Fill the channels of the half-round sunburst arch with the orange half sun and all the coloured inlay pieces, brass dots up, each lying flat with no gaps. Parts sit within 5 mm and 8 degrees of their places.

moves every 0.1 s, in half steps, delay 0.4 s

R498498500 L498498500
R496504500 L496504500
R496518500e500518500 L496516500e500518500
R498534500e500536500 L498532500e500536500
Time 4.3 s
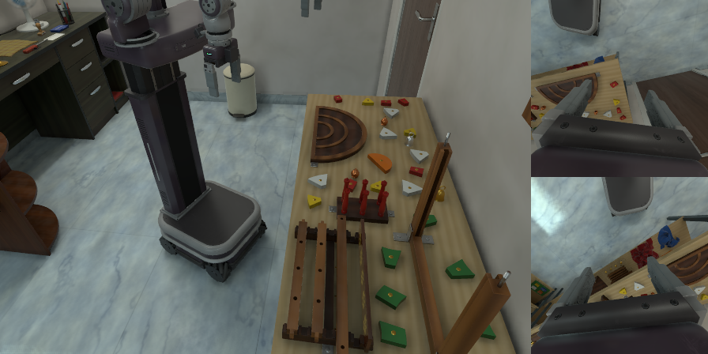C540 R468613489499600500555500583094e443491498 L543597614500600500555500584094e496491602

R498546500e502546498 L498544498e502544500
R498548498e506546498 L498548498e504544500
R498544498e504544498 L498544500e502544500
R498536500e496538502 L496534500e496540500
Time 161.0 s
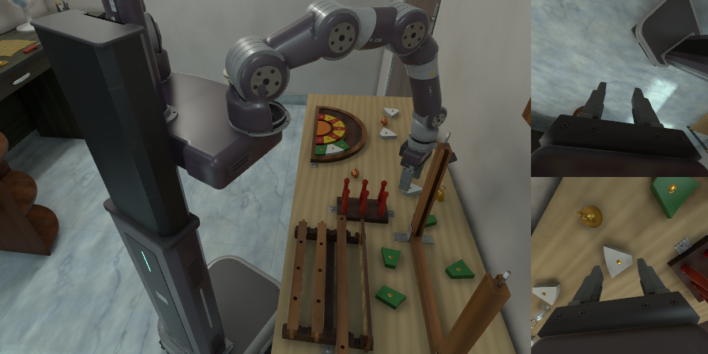C540 R602677448499600500432499427062e569559437 L395647517500600500505500400047e394521519

hold
R500498500502500500482
hold
R498498498
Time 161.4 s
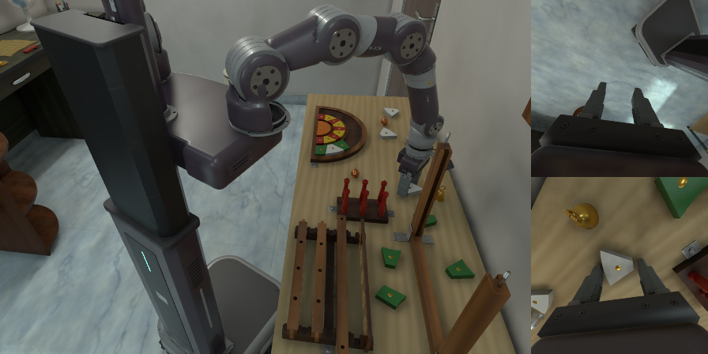C540 R602682448499600500432499427062e570563437 L395647517500600500505500400047e394521519

hold
R498496498500500500495
R500484498
R498468500
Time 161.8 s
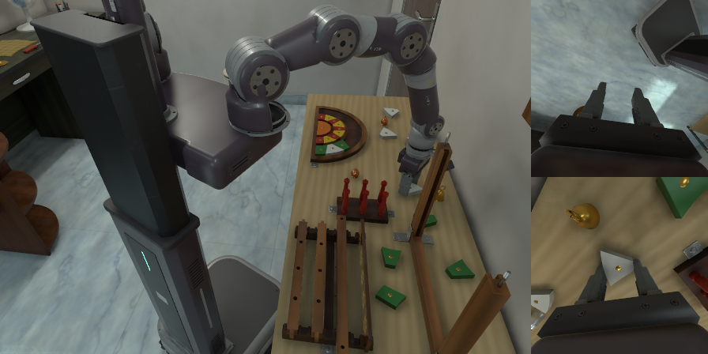C540 R602682448499600500432500427049e570564437 L395647517500600500505500400047e394521519

R496450504500504500500e500450506 Le500500498
R492436514500512500500
R478438538500532500500
R466450562500550502500
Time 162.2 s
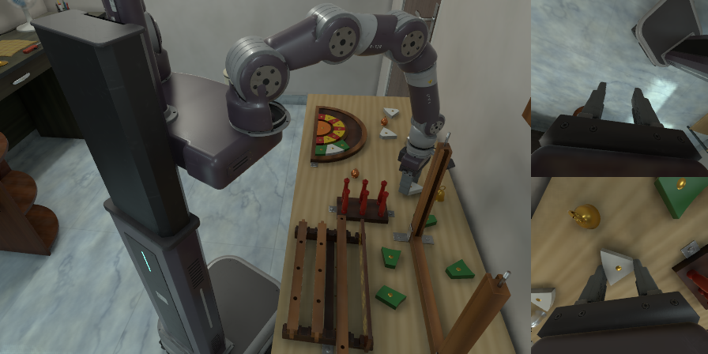C540 R602679448500600500432500427049e570562437 L395647517500600500505500400047e394521519

R457470580500558502500
R453488588500562502500
R451498590500562500500
R451500590502562500500
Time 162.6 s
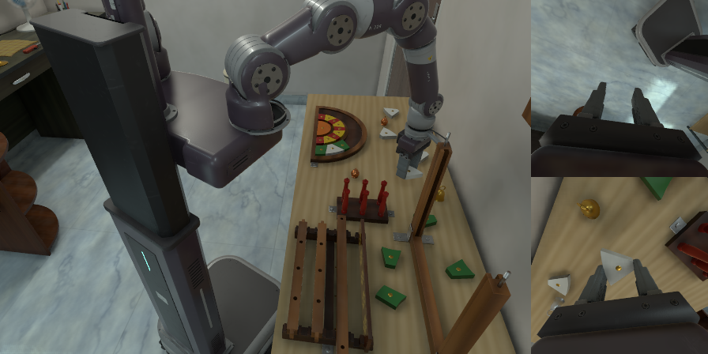C540 R599667454500600500420500440049e568550440 L395647517500600500505500400047e394521519

R451498590502562500500
R451498590502562500500
R451498590502562500500
R453500588502560502500
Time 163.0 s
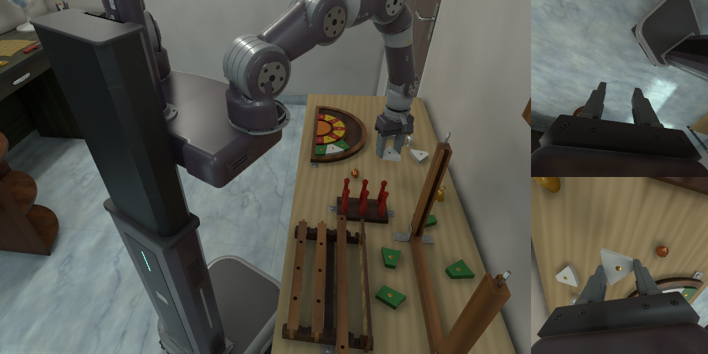C540 R589665473500600499402500482049e561547453 L395647517500600500505500400047e394521519

R455504582502556502500
R459510572502552500500
R470520556502544500500
R480532536502536500500
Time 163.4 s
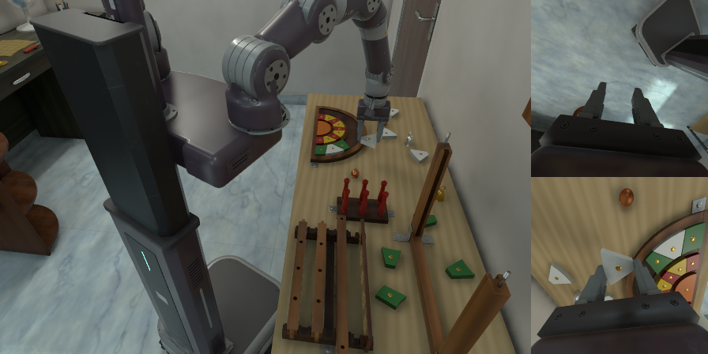C540 R579665492500600499404500529049e552549465 L395647517500600500505500400047e394521519

R492532518502520500500
R498524504502508500500
R500512498
R500504496500500500500
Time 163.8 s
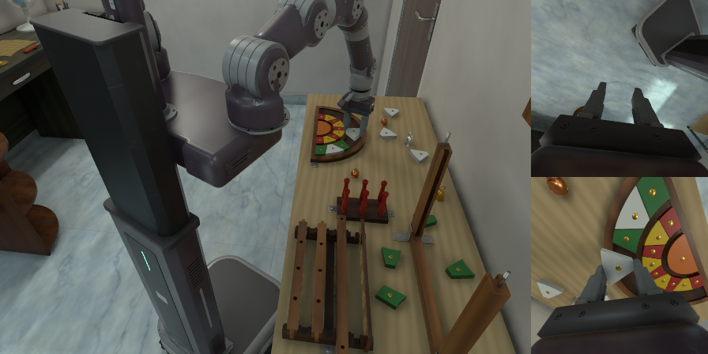C540 R571668507500600499421500561049e545554473 L395647517500600500505500400047e394521519

hold
R500498498
R500500498
R502510500
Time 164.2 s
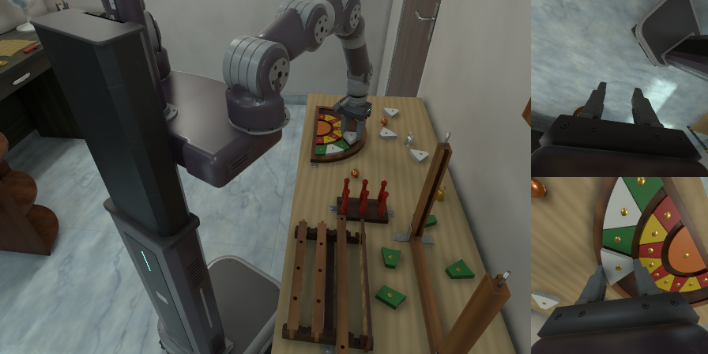C540 R571673508500600500425500566049e544560475 L395647517500600500505500400047e394521519

R502518500502498500500
R502518500
R500516498
R498510496500502500500
R496508494
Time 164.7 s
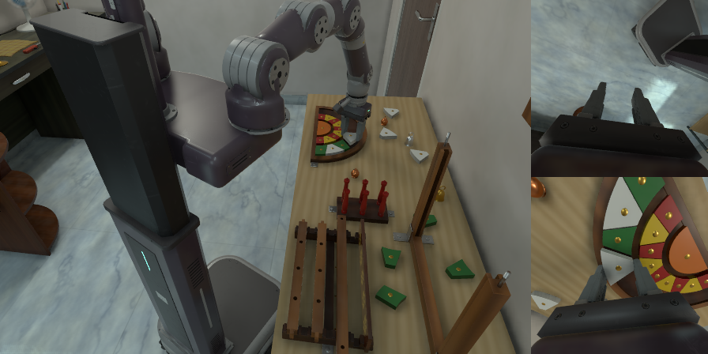C540 R571675508500600499425500566049e544563475 L395647517500600500505500400047e394521519

R498506494500502500500
R500504498
hold
hold
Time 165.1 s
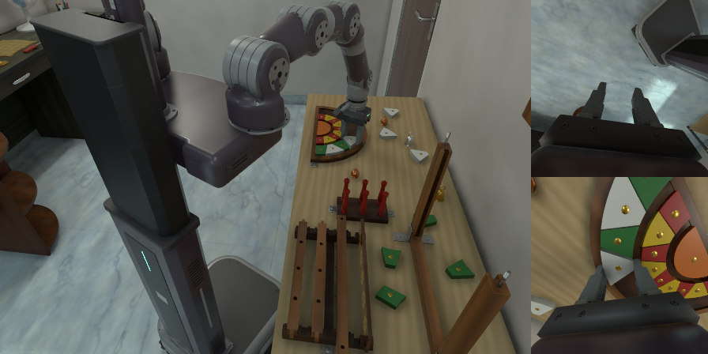C540 R571678508500600500425500566049e544565475 L395647517500600500505500400047e394521519

R500500498500500500510
hold
R500498498
R498496500
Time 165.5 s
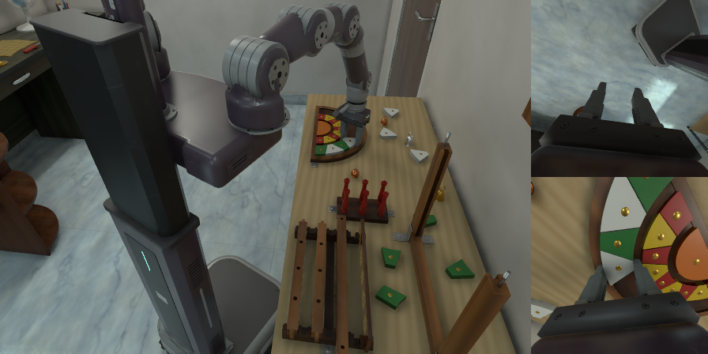C540 R571679508500600500425500566049e544566475 L395647517500600500505500400047e394521519

R498492500
R498488500502500500492
R498480500
R500470498
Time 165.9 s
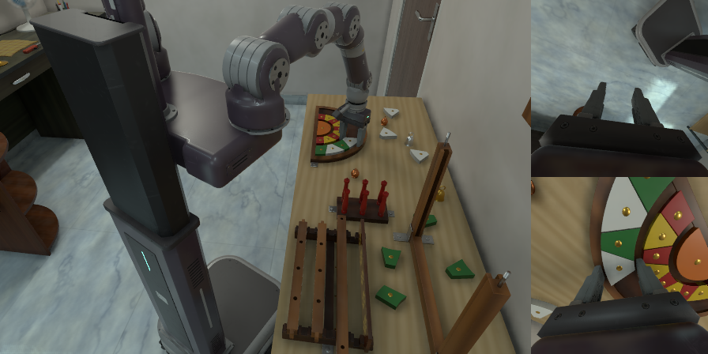C540 R571679508500600499425500566058e544566475 L395647517500600500505500400047e394521519

R500458490
R500446476
R500444452
R499452422
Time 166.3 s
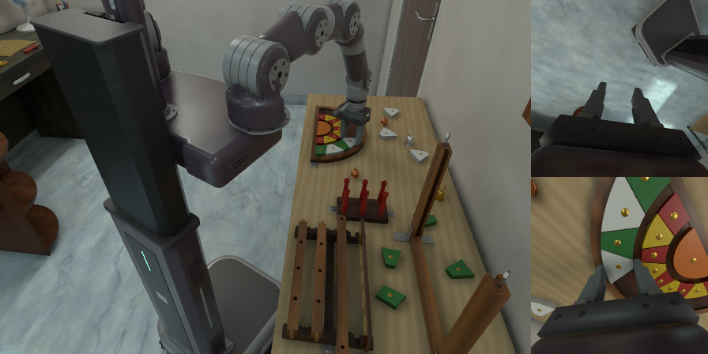C540 R570675508500600500425500566050e544562475 L395647517500600500505500400047e394521519

R497460400
R499466392
R499468388
R499470388
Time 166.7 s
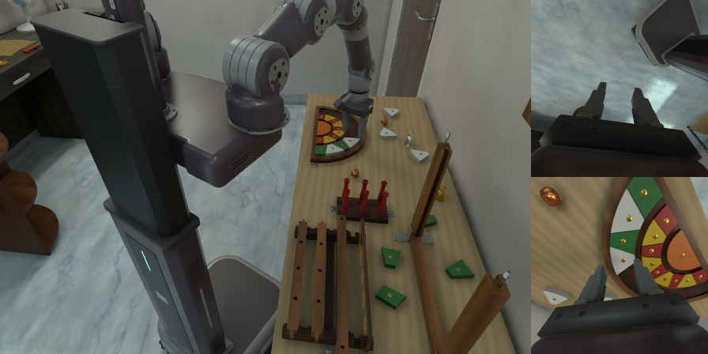C540 R571666503500600501425500567050e545551472 L395647517500600500505500400047e394521519

R499470388
R497470388
R497470388
R499472388
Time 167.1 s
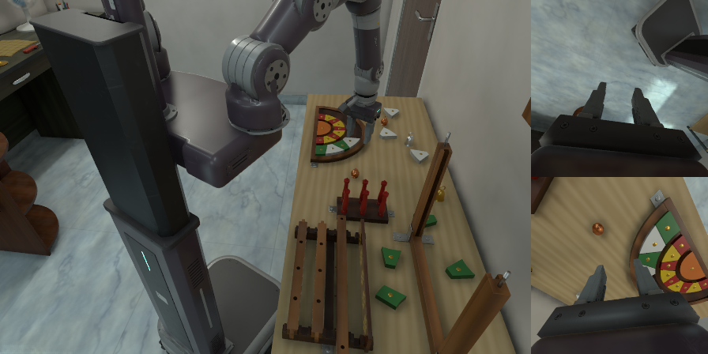C540 R570658481500600501425499566050e549537461 L395647517500600500505500400047e394521519

R499478386498510500500
R497484384498526502500
R497490384498546502500
R499496384498562500500
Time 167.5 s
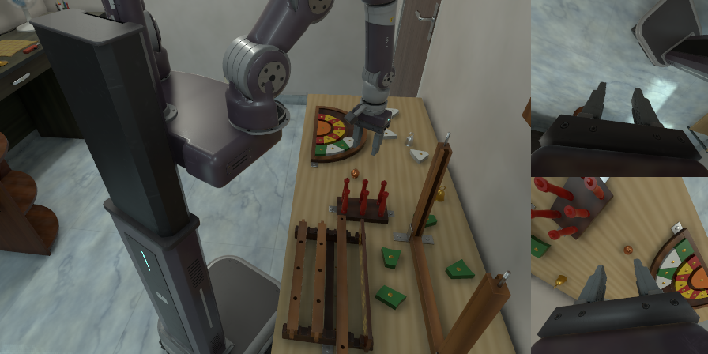C540 R569651455500600501425499567050e553525442 L395647517500600500505500400047e394521519

R497500384498572500500
R497502382498574500500
R499504382498574500500
R503508384500576500500
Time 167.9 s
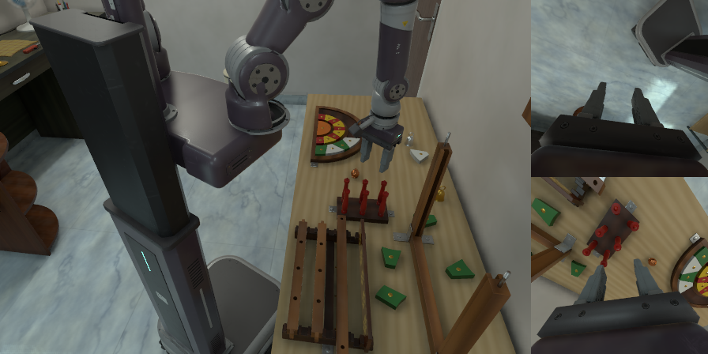C540 R569647430500600501444499583050e556522424 L395647517500600500505500400047e394521519

R515512388500576500500
R531520392498576502500
R545528398498576502500
R557532406498574500500
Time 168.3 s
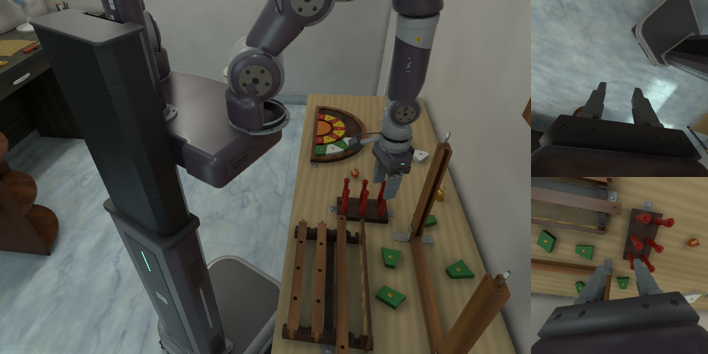C540 R569648406500600501496499600050e557522404 L395647517500600500505500400047e394521519

R565532410498574500500
R567534412498576500500
R571534422498576500500
R580534439498576498500
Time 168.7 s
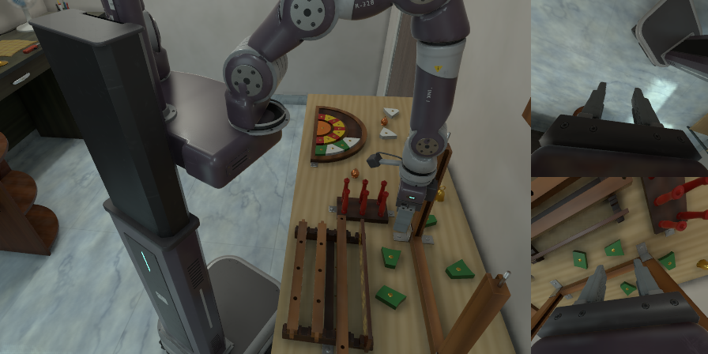C540 R577653384499600501551499586050e560530388 L395647517500600500505500400047e394521519

R584528475496560498500
R582520523498532500500
R568512548
R548506548498502498500
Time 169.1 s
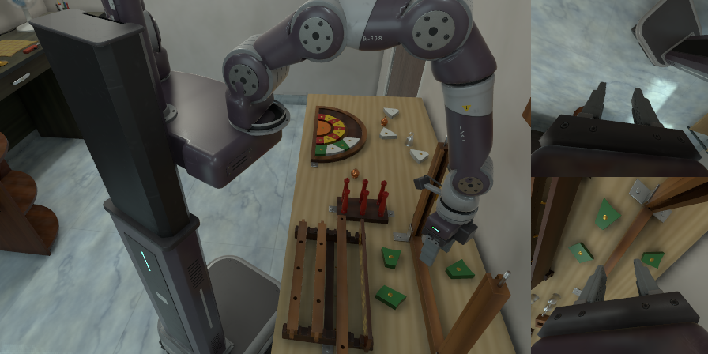C540 R590659368499600502586500552050e562540381 L395647517500600500505500400047e394521519

R528500532
hold
hold
R498500500
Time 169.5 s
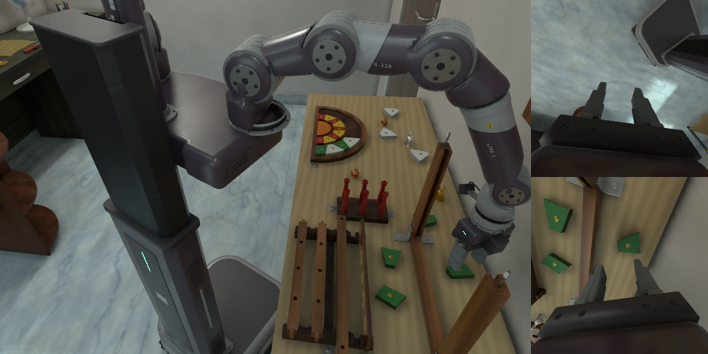C540 R608665371498600501597502525050e569552387 L395647517500600500505500400047e394521519

hold
hold
hold
R498498502
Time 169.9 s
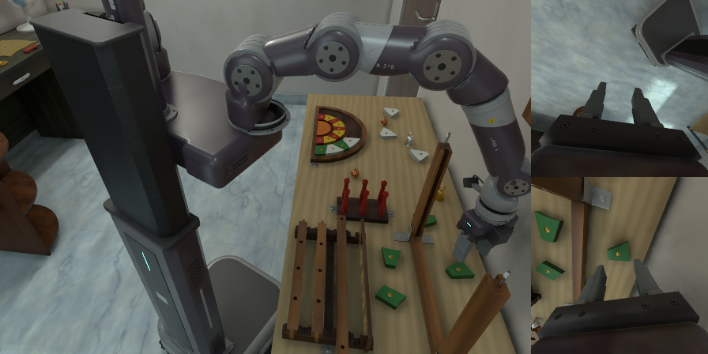C540 R610665374499600500597501525050e570553388 L395647517500600500505500400047e394521519

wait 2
R498498500
hold
R498500500500500500513
R498516500
R498534500
R496546502
